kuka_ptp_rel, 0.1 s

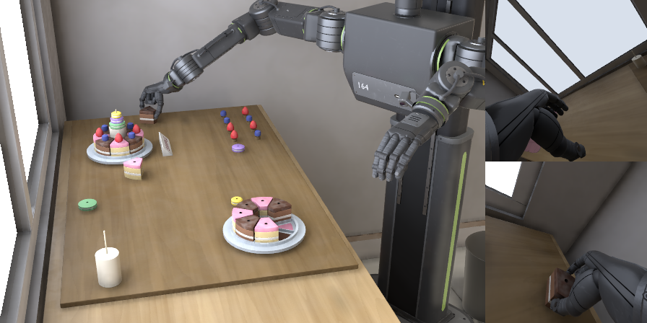R joints 93 103 -119 92 31 -47 103, 354 -707 46, 22 -15 -96, 24 -95 20, 26, tips 13 13 105, 12 66 105, 5 37 55, -8 33 50, -18 34 45. L joints 95 79 -84 121 51 -59 55, 543 330 272, 37 2 -93, -93 -5 -37, 60, tips 13 -3 105, 17 -76 105, 4 -75 105, -10 -76 102, -23 -77 91. Torso joints 681. Base. Camera 1438 951 803, -60 -68 -43, -74 67 -1

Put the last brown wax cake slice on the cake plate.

R: PTP_REL {A1 -0.16, A2 1.32, A3 1.27, A4 2.80, A5 -0.55, A6 -0.15, A7 -1.60}
R: GRIP(11.6)
R: SET_middle({middle_x 0.0, middle_y 0.5, middle_z -1.2})
R: SET_little({little_x -0.2, little_y 0.5, little_z -1.0})
